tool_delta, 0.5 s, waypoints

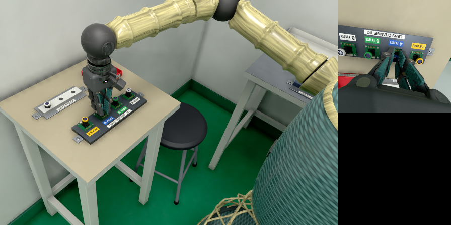R -121 625 614, 0 100 -1, -72 0 -69, 13. Base. Camera 1480, 11 71 70, 99 -15 0

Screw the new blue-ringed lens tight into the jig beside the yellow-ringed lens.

R500499500500500619495 B500500500
